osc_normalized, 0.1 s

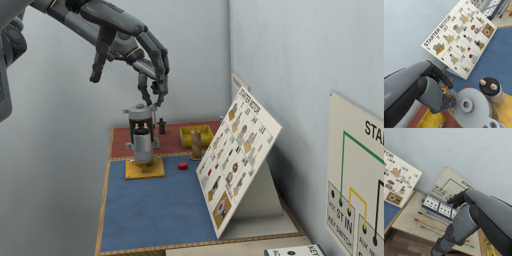R 502 -219 1285, 0 0 -100, 100 0 0, 96, tips 17 -13 122, 29 106 123, 6 107 125, -18 107 121. L 443 438 1064, 2 0 -100, -96 29 -2, 9, tips 16 -29 123, 25 -64 125, 6 -44 75, -13 -40 67. Base. Camera 675 -1080 1461, -7 95 -31, 100 6 -5

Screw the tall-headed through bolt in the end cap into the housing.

[0.000, 0.000, 0.000, 0.000, 0.000, 0.000, -1.00, 0.000, 0.000, 0.000, 0.000, 0.000, 0.000, 0.000, 0.000, 0.000, 0.000, 0.000, 0.000, -0.004, -0.001, 0.000, -0.001, -0.001, -0.027, 0.94, 0.000, 0.000, 0.000, 0.000, 0.000, 0.000, 0.000, 0.000, 0.000, 0.000, 0.000, 0.000, 0.000, 0.000, 0.000]
